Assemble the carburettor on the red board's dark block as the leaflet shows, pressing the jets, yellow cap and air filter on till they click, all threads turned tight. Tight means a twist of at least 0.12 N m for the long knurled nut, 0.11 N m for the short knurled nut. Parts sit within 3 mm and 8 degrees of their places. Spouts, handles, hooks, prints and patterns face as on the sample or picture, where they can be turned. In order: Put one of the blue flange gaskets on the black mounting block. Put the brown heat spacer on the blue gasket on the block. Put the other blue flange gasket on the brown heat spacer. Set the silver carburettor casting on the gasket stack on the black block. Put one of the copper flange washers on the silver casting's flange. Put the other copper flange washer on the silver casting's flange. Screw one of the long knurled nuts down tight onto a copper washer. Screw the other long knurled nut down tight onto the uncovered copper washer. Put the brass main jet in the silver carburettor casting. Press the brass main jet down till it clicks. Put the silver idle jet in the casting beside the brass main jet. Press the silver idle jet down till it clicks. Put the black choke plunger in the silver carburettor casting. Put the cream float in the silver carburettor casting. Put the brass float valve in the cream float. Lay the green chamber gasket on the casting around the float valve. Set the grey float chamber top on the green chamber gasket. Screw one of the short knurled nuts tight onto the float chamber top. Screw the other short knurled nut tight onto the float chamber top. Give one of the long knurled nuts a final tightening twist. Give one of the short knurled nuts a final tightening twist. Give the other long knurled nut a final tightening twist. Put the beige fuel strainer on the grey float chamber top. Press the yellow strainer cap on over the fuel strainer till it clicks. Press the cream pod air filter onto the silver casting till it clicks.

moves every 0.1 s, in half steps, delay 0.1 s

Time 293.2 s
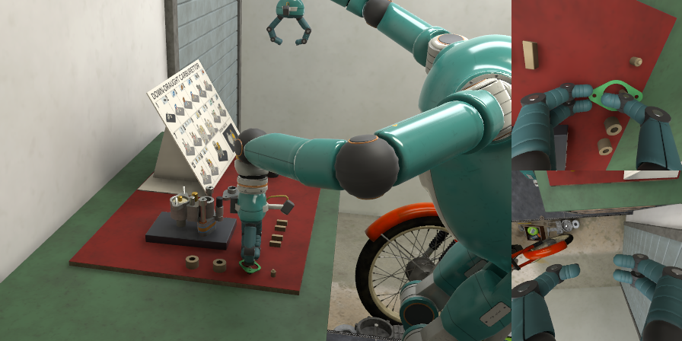C523 R528576699500600500402500518042t500470629i512529630m488529630e594546678 L499647486499598480497480402010t500514629i512487630m488487630e542574438

hold
Lm500501500
Li500501500
Lt500499500
hold
hold
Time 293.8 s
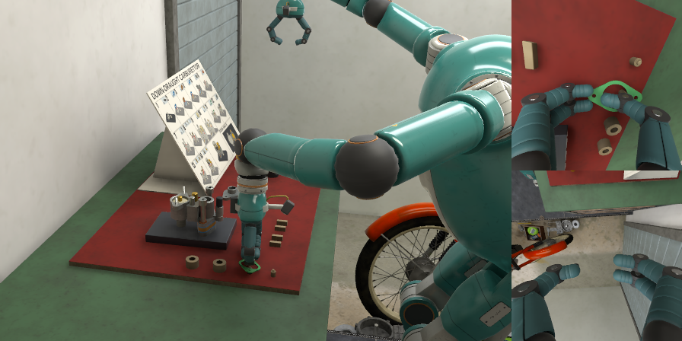C523 R528576699500600500402500518042t500470629i512529630m488529630e594546678 L499647486499598479497479402008t500514629i512488630m488487630e542574438

Lt500501500i500498501m500499500
L498500502t500503500i500496501m500497500
Lt500504501
Li500496501
Li500497501m500498501
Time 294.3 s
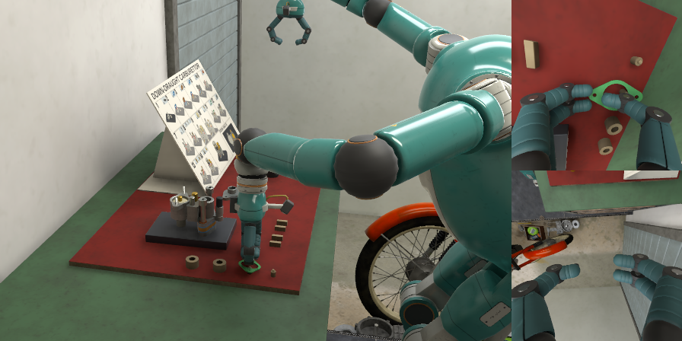C523 R528576699500600500402500518042t500470629i512529630m488529630e595546678 L499647486499598479497479402012t500516629i512486630m488486630e541575438

hold
Li500497501
Lm500499500
L500502500
Lm500498500
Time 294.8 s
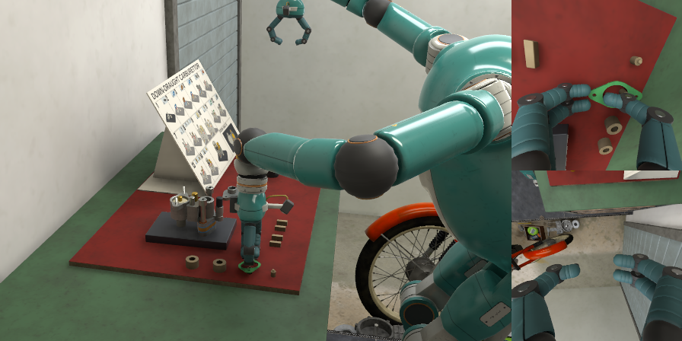C523 R528576699500600500402500518042t500470629i512529630m488529630e594546678 L499647486499598480497479402015t500517630i512484630m488485630e541574438

hold
hold
L500504500m500499501
hold
Li500498502
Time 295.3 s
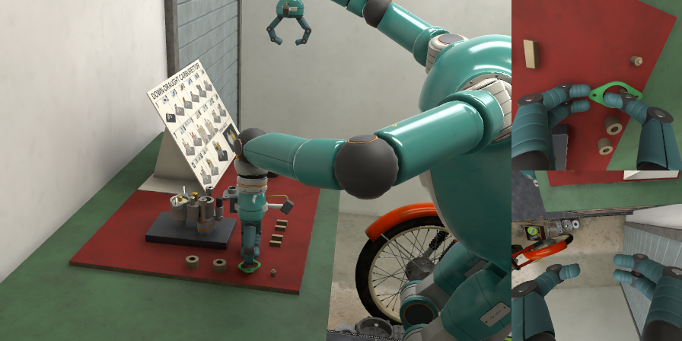C523 R528576699500600500402500518042t500470629i512529630m488529630e594546678 L499647486499598480497480402016t500518630i512484630m488484630e541574438

hold
Li500497502
hold
Lt500495500i500503502m500504501
L502502500i500504501
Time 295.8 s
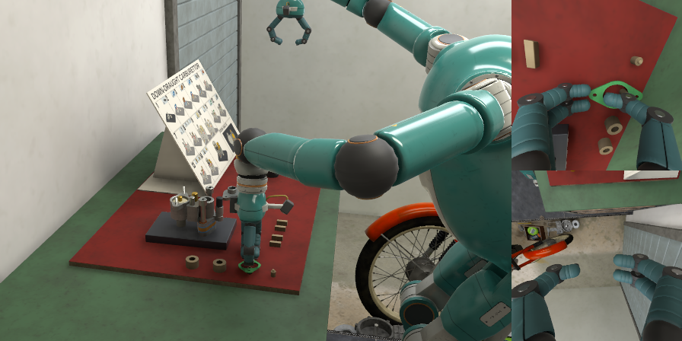C523 R528576699500600500402500518042t500470629i512529630m488529630e594546678 L499647486499598480497480402016t500518630i512484630m488484630e541575438

Lt500495500i500504501m500505501
L500502498t500500499i500500499m500500499
Lt500498498i500500499m500501499
Lt500499498
Lt500498499i500502500m500502500
